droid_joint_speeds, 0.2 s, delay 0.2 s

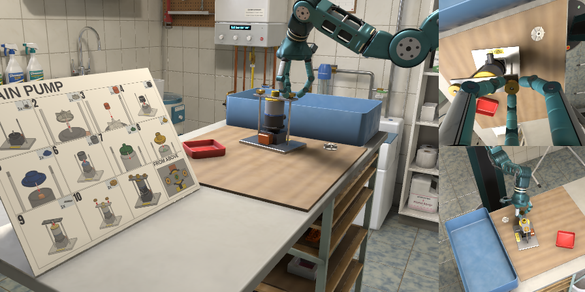R joints -23 42 76 -31 -92 -133, 601 162 178, 0 1 -100, -85 53 1, 29, tips 0 -22 152, 20 12 152, -20 12 152. Torso joints 812. Base. Camera -91 1160 371, 67 -68 -29, -71 -70 2

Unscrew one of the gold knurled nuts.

[0.01, 0.51, -1.07, -0.06, -0.69, 1.70, 0.85, 0.000, 0.009, 0.003, -0.012, -0.007, 0.000, 0.011, -0.005, 0.000, 0.000, 0.000, 0.000, 0.00]
